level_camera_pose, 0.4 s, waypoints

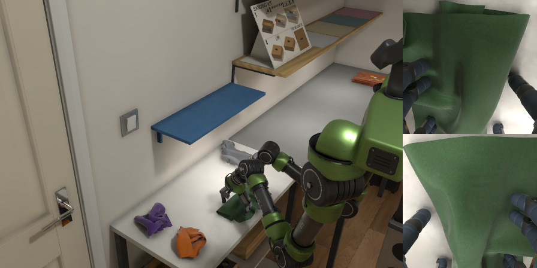R 214 1076 1364, -4 100 -8, 80 -2 -59, 94, tips 0 -56 146, 12 55 147, -12 55 147. L 153 1076 1282, 6 100 6, -80 1 60, 93, tips 0 56 146, 12 -55 146, -12 -54 147. Camera 1093, 1 50 87, 100 -1 0
R553769591496600492580498441094t500500500i500500500m500500500 L538769570506600506420501560093t500500500i500500500m500500500

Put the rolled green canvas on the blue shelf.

R563769584496600493580499441096t500499500i500501500m500501500 L548769563506600506420501560095t500501500i500499500m500499500
